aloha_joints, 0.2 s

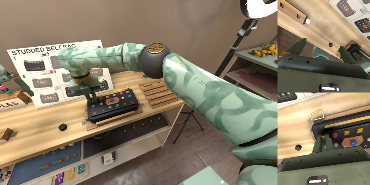R joints 110 -9 -106 51 137 -98 88, 573 61 912, -1 1 -100, -1 -100 -1, 13. L joints 104 47 -73 84 143 -139 112, 563 309 1021, 0 0 -100, 35 -94 0, 110. Torso joints 244. Base. Camera 184 -30 1282, 67 -27 -70, -37 -93 0
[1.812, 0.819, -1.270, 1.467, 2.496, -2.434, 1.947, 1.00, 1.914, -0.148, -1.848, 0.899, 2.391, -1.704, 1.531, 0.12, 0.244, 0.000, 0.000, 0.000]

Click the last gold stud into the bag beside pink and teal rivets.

[1.811, 0.819, -1.270, 1.467, 2.495, -2.434, 1.946, 1.00, 1.910, -0.148, -1.849, 0.897, 2.388, -1.702, 1.529, 0.25, 0.244, 0.000, 0.000, 0.000]
